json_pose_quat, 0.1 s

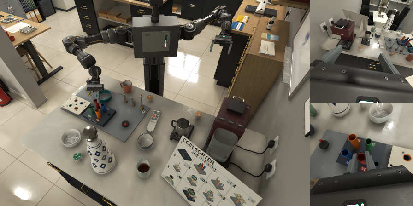R 530 -455 120, 71 -4 -71, -5 -100 0, 23. L 338 432 362, 84 -41 -36, -46 -88 -8, 110. Base. Camera 1453 -108 1090, -67 5 -74, 8 100 0
{"right": {"position": [0.530, -0.455, 0.120], "rotation": [0.012, 0.923, -0.024, 0.383], "gripper": 0.023}, "left": {"position": [0.338, 0.432, 0.362], "rotation": [0.103, 0.796, -0.219, 0.554], "gripper": 0.110}, "base": [0.000, 0.000, 0.000]}

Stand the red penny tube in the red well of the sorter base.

{"right": {"position": [0.530, -0.455, 0.115], "rotation": [0.011, 0.923, -0.023, 0.383], "gripper": 0.000}, "left": {"position": [0.338, 0.432, 0.361]}}
